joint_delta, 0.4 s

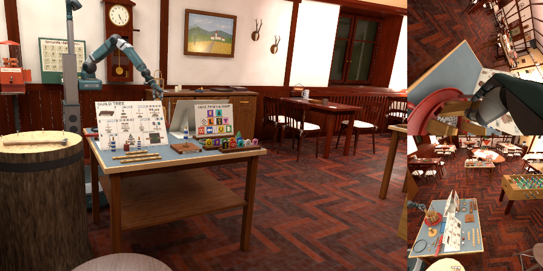R joints 46 43 94 5 -40, 498 -463 981, -20 -35 -92, 96 -25 -11, 8, tips 16 31 124, 15 63 125, 7 45 63. Torso joints 724. Base. Camera -285 -2690 1311, 46 85 -25, 88 -47 5

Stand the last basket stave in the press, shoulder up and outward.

R499472626303501492t501517494i503482493m500500500 B500500500
